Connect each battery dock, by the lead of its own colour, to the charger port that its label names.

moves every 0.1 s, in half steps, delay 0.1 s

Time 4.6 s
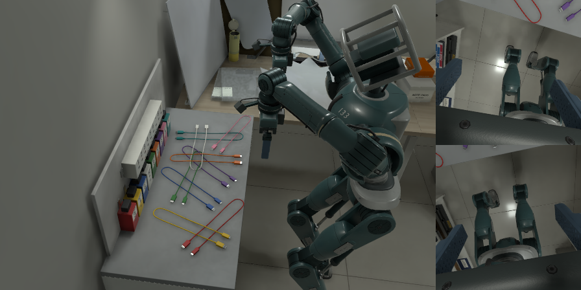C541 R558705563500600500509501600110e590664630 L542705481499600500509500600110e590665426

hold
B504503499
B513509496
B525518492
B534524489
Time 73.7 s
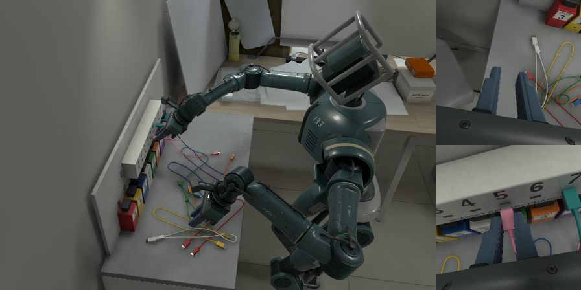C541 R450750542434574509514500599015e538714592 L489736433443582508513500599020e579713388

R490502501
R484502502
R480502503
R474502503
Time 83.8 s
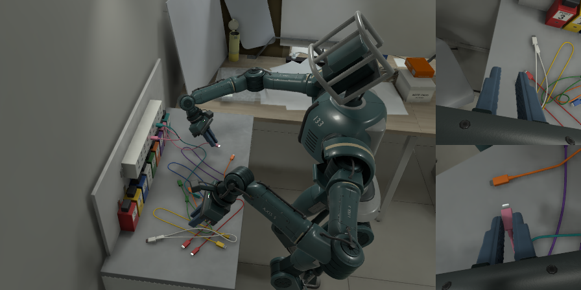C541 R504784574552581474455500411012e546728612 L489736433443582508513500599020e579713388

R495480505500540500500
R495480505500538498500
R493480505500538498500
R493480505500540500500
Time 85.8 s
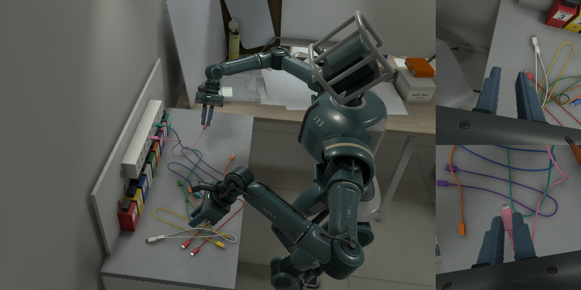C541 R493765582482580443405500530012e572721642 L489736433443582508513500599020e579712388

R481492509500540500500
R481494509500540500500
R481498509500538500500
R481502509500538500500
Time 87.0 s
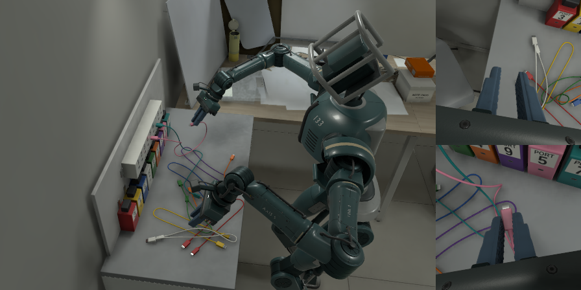C541 R481767587444580477462500592012e573718643 L489736433443582508513500599020e579712388

R484516502500540500500e476508483
R484518504500540500500e473508481
R484520504500540500500
R480522505500538500500
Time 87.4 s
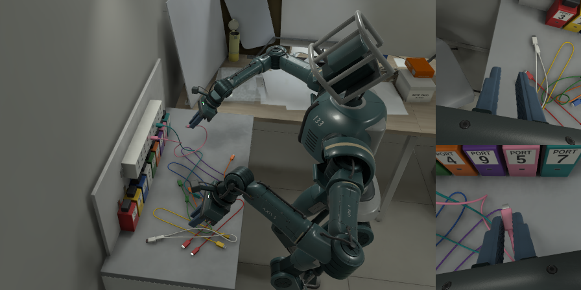C541 R478772587439579496494500600012e567720639 L489736433443582508513500599020e579713388

R467538507500534500500
R453554508500526500500
R439564510500514500500
R435562509
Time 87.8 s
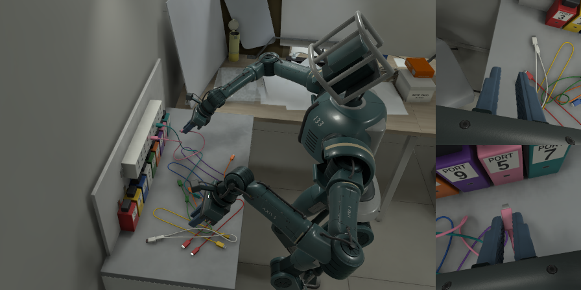C541 R470780589440579507512500599012e561724633 L489736433443582507513500599020e579713388

R446548507
R462530505e480510474
R480514503
R492504501
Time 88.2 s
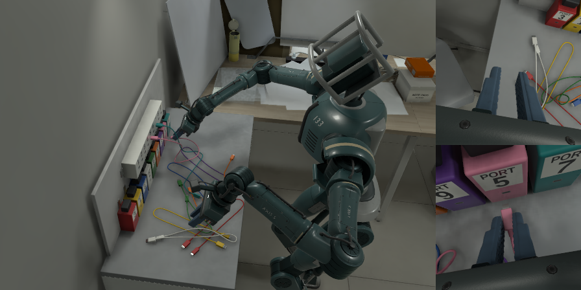C541 R459790590440579508513500599012e555729625 L489736433443582508513500599020e579712388

hold
R500498500
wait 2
R493498505500502500500
R487496508
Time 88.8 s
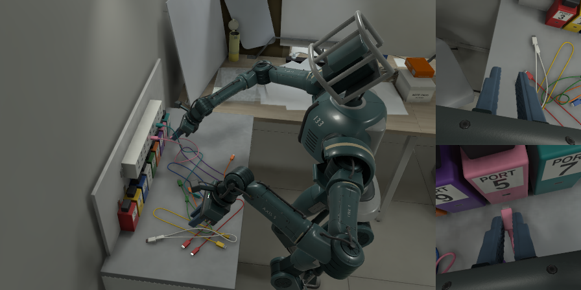C541 R459789590440579508513500599012e555729625 L489736433443582508513500599020e579712388

R485498506
R488502504
R490504501
R492504501
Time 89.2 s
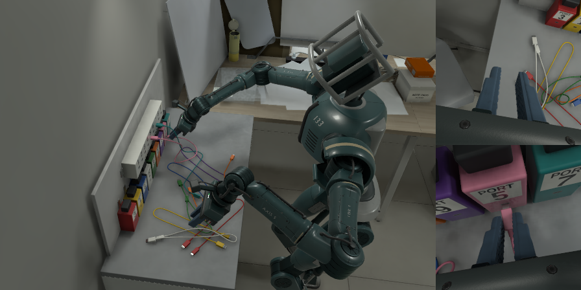C541 R456789592440579508514500599013e553729624 L489736433443582508513500599020e579712388

R490502501
R484502502
R480502503
R478502505
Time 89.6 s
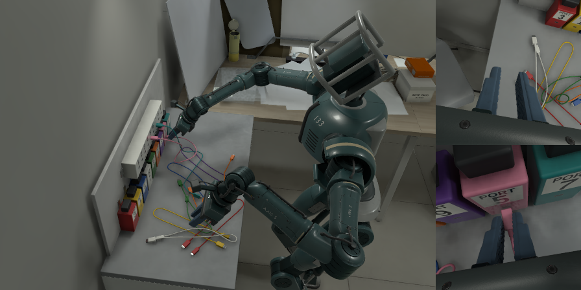C541 R455789592441580508514500599012e552729622 L489735433443582508513500599020e579712388

R474502505
R474500505
R473500506
hold
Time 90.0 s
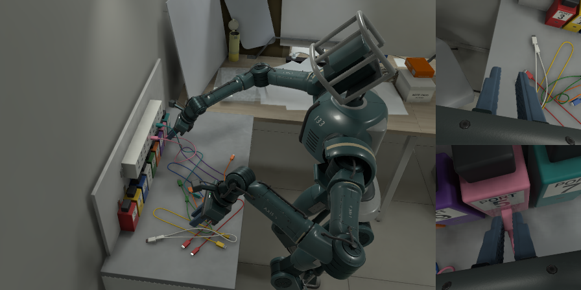C541 R454790592442581508514500599013e551729621 L489735433443582508513500599020e579712388

hold
hold
R488496504
R498496502
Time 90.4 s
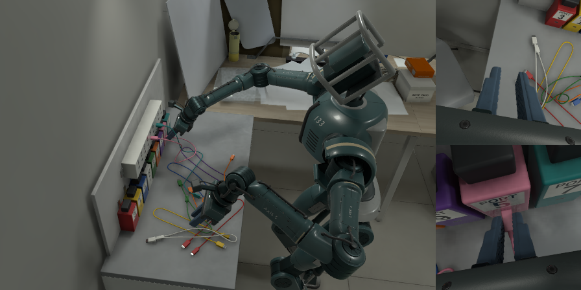C541 R454790592442581508514500599012e551729621 L489736433443582508513500599020e579712388

R500496500
R498496500501502504510
R498496500500502502507
R500498500500500502500
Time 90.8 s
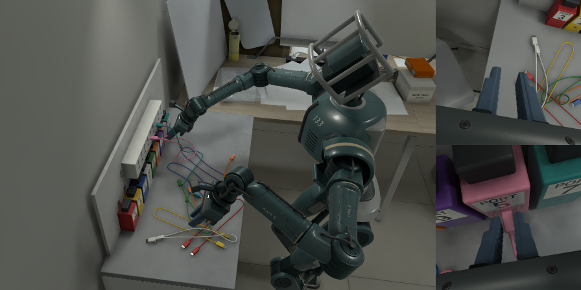C541 R454789592440579508514500599020e552729622 L489736433443582507513500599020e579712388

hold
hold
hold
hold
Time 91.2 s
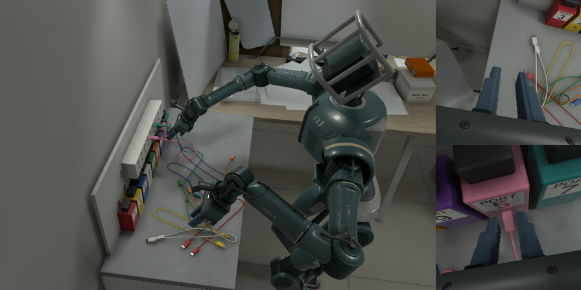C541 R454789592439579508514500599022e552729622 L489736433443582508513500599020e579712388

hold
hold
R510490499 L500510514
R522476501 L502520532
R542458511e528474541 L504532558500504498500
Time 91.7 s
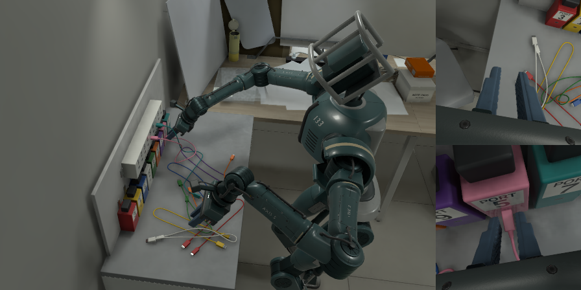C541 R455788592439579508514500599019e554728624 L489737435443582508513500599020e578712389

R557450521e539466553 L504542574500508498500
R570450537 L504550586499510496500e456492516
R575454550500500498500 L504552590499512494500e448490521
R576456558 L504552592499514494500
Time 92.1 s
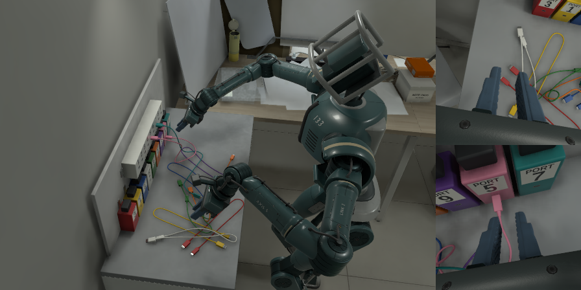C541 R466779596439579509514500599019e561723633 L489745448445583510518500598020e572712391

R577460562 L506554590499514494500
R575458563500500498500 L506554590499514494500
R577460562499500496500 L506554592499514494500
R577462562 L504554592499514494500
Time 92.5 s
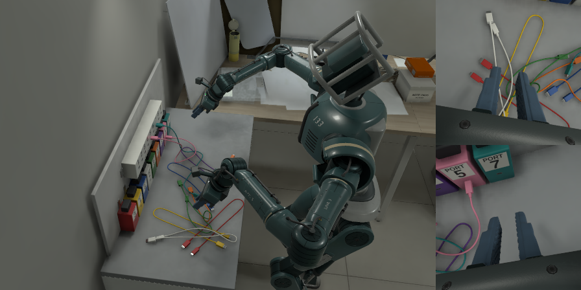C541 R484769610440579508514500599019e582718648 L490758470451586515529500596020e555712400

R575462563 L504552590499514494500
R575460565500498498500 L504552592497514494500e433512559
R575460563 L504554592497512494500e432510566
R575460563500500498500 L506556590497512494500
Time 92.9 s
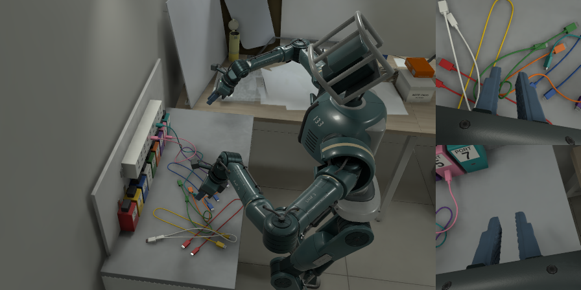C541 R501760624441580508513500599019e603715654 L491769490456588518538501592020e540714412

R575462563 L505558584499512494500
R573460563500500498500 L506564574499512496500
R575460563 L504568560499508496500
R575462561502500498500 L503560534500504498500
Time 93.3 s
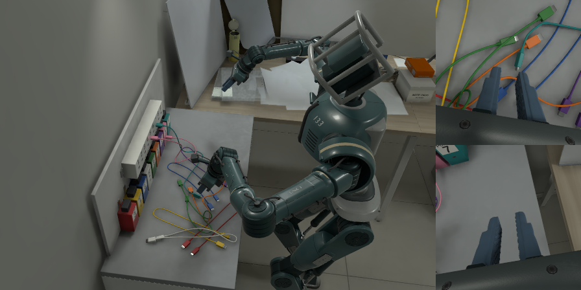C541 R517752637442581507513501599019e623714654 L492783507461590520546500589020e531721426

R575460563502500498500e579508485 L502546512500502500500
R575460563e572514482 L500524502e499506504
R573462563500500498500
R571462561
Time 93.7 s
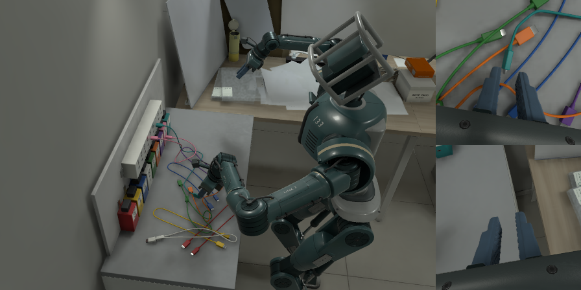C541 R533743650442581508513500599019e640716650 L492791510462590520547500588020e530724428

R566466556500500498500
R550472544 L500500498
R534482530
R518492516
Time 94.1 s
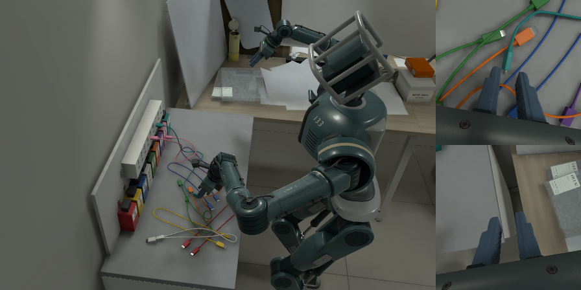C541 R546737661443582507513500599019e648718647 L492791510462590520547500588020e530724428

hold
hold
hold
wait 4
L494512499500502500500
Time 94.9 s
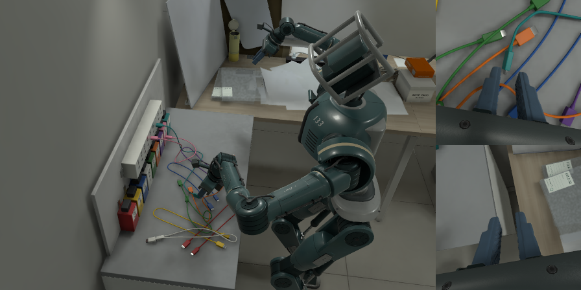C541 R547736662443582508513500599019e648718647 L492791510462590520547500588020e530724428

L490526497
L492530499500502500500
L498524500
L500516500
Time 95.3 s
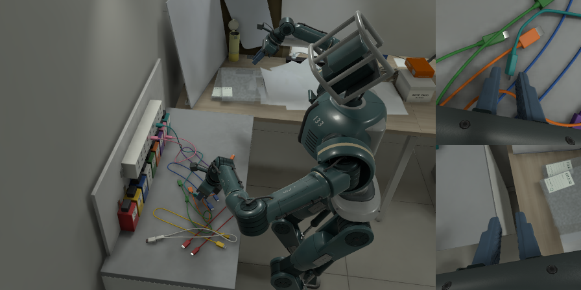C541 R547736662443582508513500599019e648718647 L490796509462590520548500588020e530726428

hold
hold
L500500500500500500480
hold
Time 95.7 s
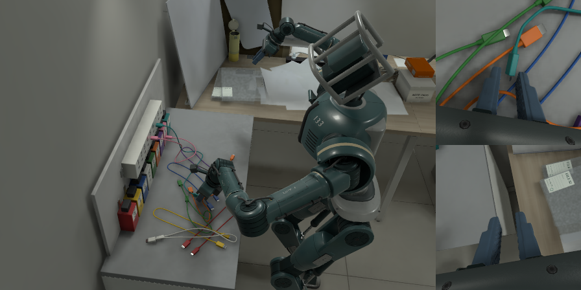C541 R547736662443582508513500599019e648718647 L490797509462590520548500588020e530727429

hold
L500500500
hold
hold
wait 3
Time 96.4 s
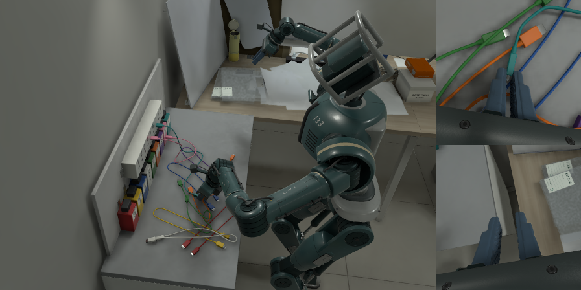C541 R547736662443582508513500599019e648718647 L490797509462590520548500588007e530727429

hold
L502484500
L504466501
L505440505498502502500
L506426511497506506500
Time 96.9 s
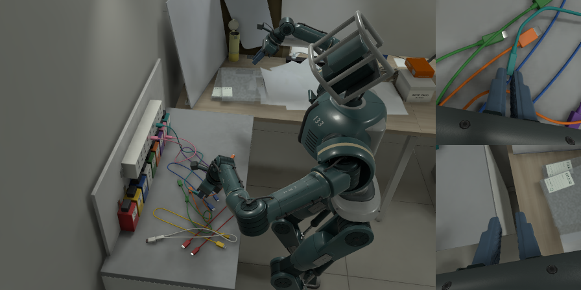C541 R547736662443582508513500599019e648718647 L491792510462590520548500588007e530725428

L506432517494512517500e493462507
L505450524491518525500
L503466526490520530500
L503474526490520530500
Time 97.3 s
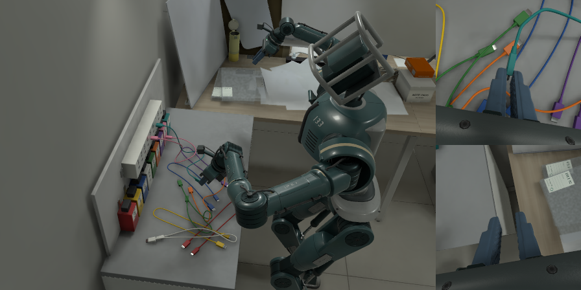C541 R547736662443582508513500599019e648718647 L492778514450584520557514581007e529718430

L501480526490522530500
L502484530490522530500
L502486530490520530500
R497500496500500500503 L502486532492520529500
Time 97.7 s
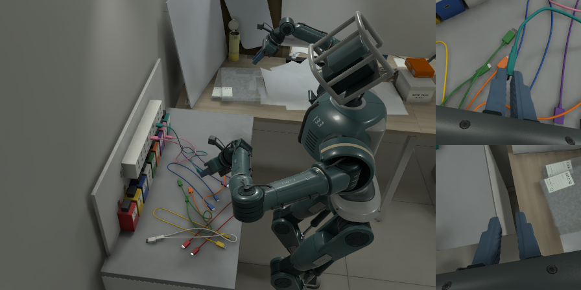C541 R547736662443582508513500599019e648718647 L493774520436573523564534569007e527717435

R492502485500498500500 L502490532492522529500
R484504468500496500500 L500492532490522530500
R470508443500488500500 L500492532490522530500e492500527
R460512427500480500500e468496514 L502490532490520530500e492496529
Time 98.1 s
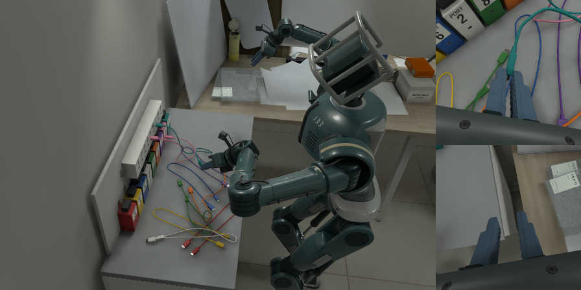C541 R545737657443582506511500599022e647718647 L493772526427562528565550558007e525718438

R455514419500472500500e460498516 L502490532490520532500
R457514417500466500500 L500492532490522530500
R457512417498462500500 L500492532490522530500
R457512417498462500500 L500492532490522530500
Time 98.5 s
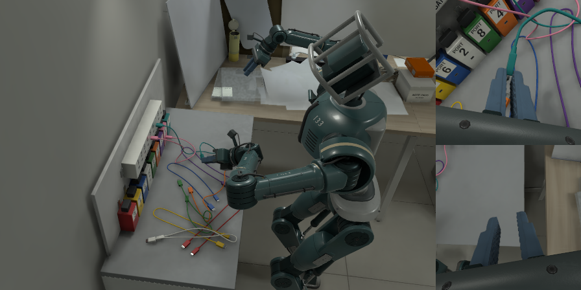C541 R534740638443582492486500599022e637716651 L493770534419545538558570541007e523718445

R457512419500462500500 L500492532490520530500
R457512421500462500500 L500492532492520529500
R457512419498462500500 L502490532492522529500
R457512419498462500500 L502490532490522530500e497496521
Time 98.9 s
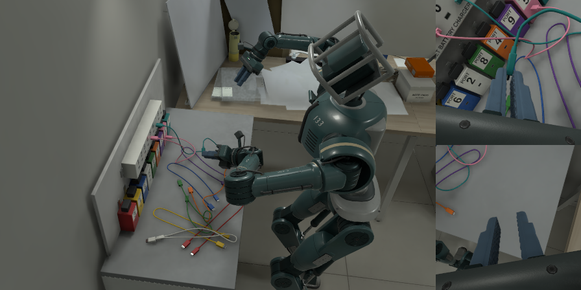C541 R525742621448582476459500591022e624714654 L493768541417530548546584527007e522719450

R457512419500462500500 L500490532490522532500e496490527
R457512421500464500500 L500492532490522532500e497496521
R457514421500464500500 L500492532490520530500e497498521
R457510419500462500500e416492491 L502490532490520530500
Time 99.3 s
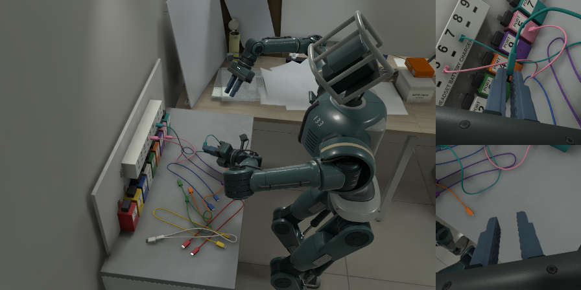C541 R515745603456582463436500576022e607713654 L493766548421515559529595514007e522718455

R457512419500462500500e413492485 L502492532490522530500e500504512
R455510419498464502500e410492478 L500490532490522530500e502518498
R455520417498466500500e412500474 L503492534490520528500
R455524417500468500500 L501490538491518525500
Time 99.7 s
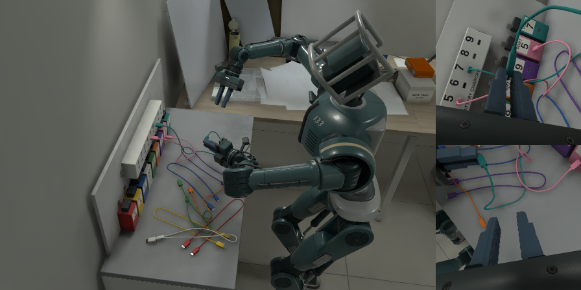C541 R507748588466582453419500559022e592712652 L494765554427505569512599505007e522719456

R455532421500478500500 L501488540494514519500
R458536427500490500500 L501490536498508512500
R468532444500496502500 L501492524499504506500
R479524462 L501498508
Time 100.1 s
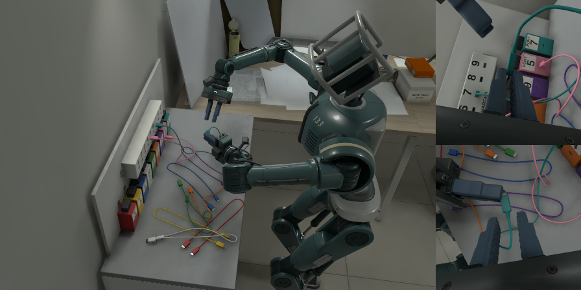C541 R498755571474582449412501547022e575713644 L494763562433499575499600500007e521720461

R489512481
hold
hold
hold
L500500500
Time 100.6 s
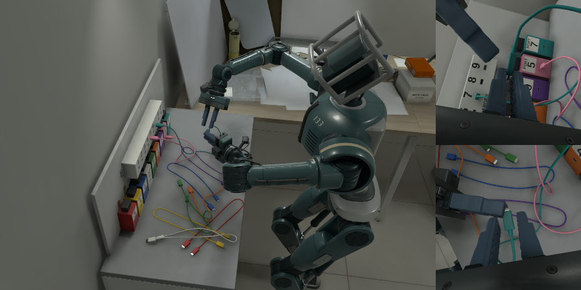C541 R496757568473582449412500547022e570715641 L494763562434499575499600500007e521720461

R500502500
R502512498
R503522496500498502500
R501524496
R500520498
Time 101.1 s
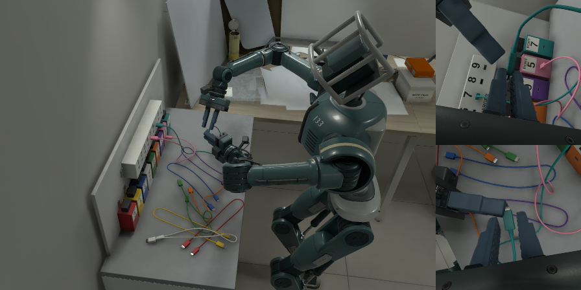C541 R496760567473582449411499546022e570716641 L494763562434499575499600500007e521720461

hold
hold
hold
R498500500500500500478
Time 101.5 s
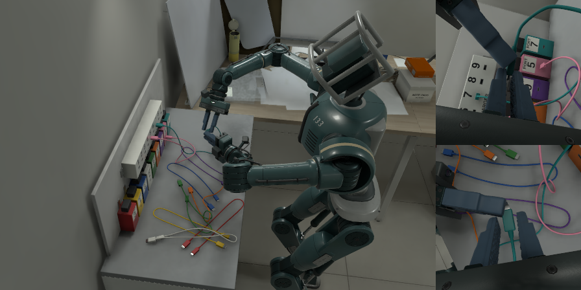C541 R496762567473582449411499546022e570717641 L494763562434499575499600500007e521720461

hold
R500500500
hold
hold
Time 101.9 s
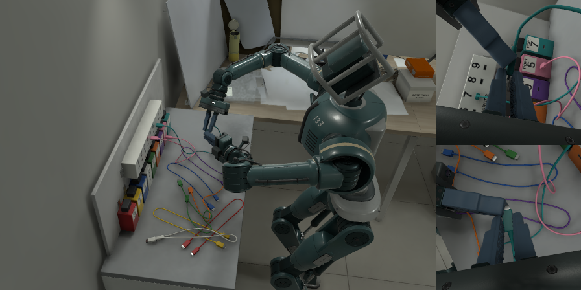C541 R496762567473582449411499546012e570717641 L494763562434499575499600500007e521720461

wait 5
L500500500500500500515
hold
hold
hold
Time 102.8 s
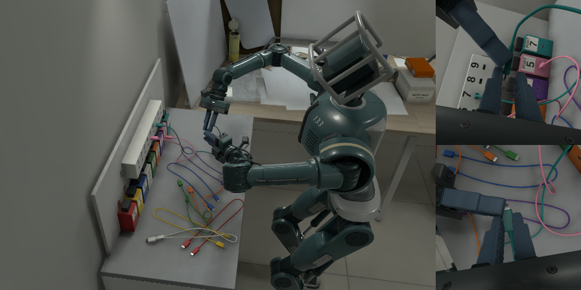C541 R496761567473581449411499546012e570717641 L494763562434500575499600500020e521720461

hold
hold
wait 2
L499496492
L497496476e503512463
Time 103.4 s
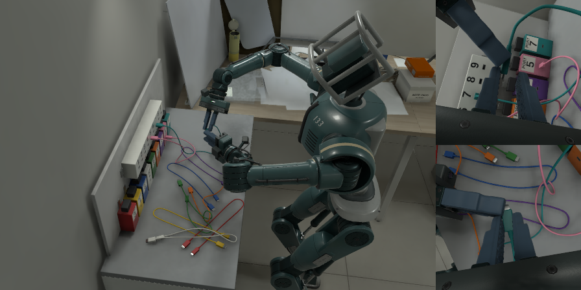C541 R496761567473581449411499546012e570717641 L494762562434499575499600500022e521720461

L495500462e505516447
L494504456e506508451
L496504468e504500469
L498502486e502498486
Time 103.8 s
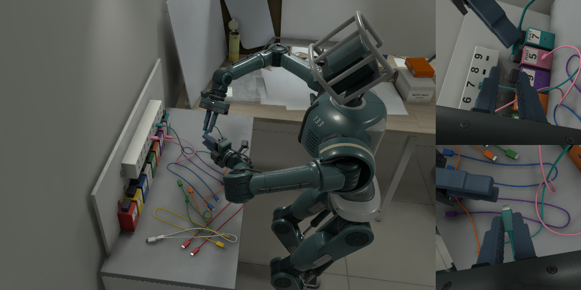C541 R496762567473582449411499546012e570717641 L493762555434499575499600500022e522722453

Le500496498
hold
L500500500
hold
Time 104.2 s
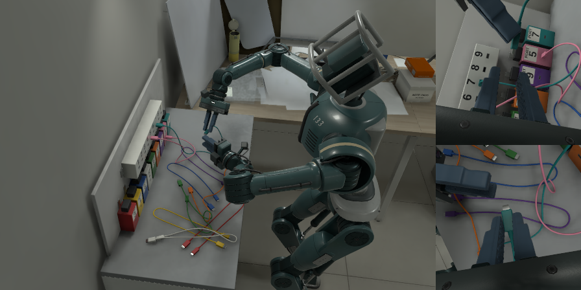C541 R496762567473582449411499546012e570717641 L493763554434499575499600500022e522721452

R499500508 L497494492
R497502523 L489484481
R493504541500506500500 L484472460502498498500
R492506558500516500500e529496518 L479464434503494494500
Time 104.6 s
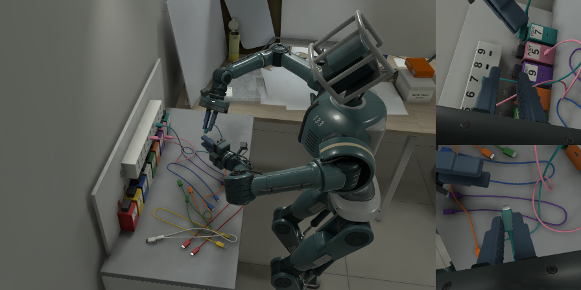C541 R495762570473582449411499546012e571717642 L492760551434499575499600500022e522720450

R490504562500528500500e535492522 L481464420508488487500
R492500558500534500500e533490520 L489470421513484480500
R493498551500538500500e517494510 L494480426517480476500e523488442
R494500549500538500500e528496514 L497486434517476476500e520492453
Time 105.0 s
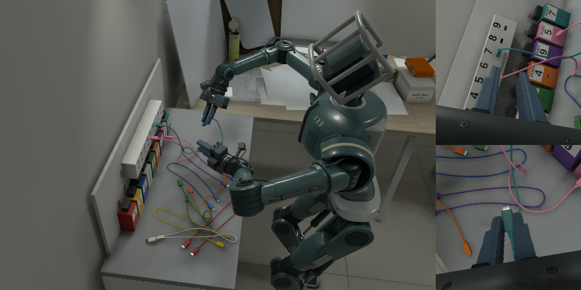C541 R493763583463582456423499564012e578716646 L489754535427502568510599508022e526714435

R492502547498538500500e528496512 L498488438517476476500e521496461
R494508549498538500500 L500490439517478476500e522494457
R490512546500540500500 L498490438517478476500e525494458
R486518542500540500500 L498490438517476476500e525490458
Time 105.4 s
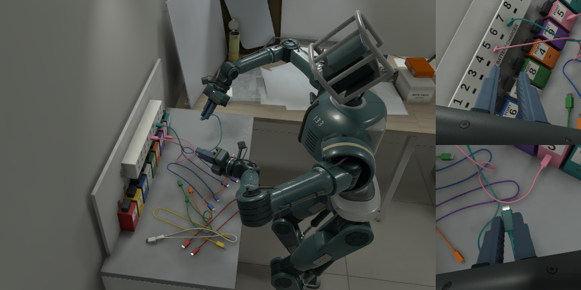C541 R492764593452581467444500583012e583715648 L488751521417509556526594524022e531713425

R478524535500538500500 L500490437517476474500
R473530528500538500500 L500490439517476474500
R468530520500538500500 L500490439517478476500
R466532515500540500500 L498490438517478476500
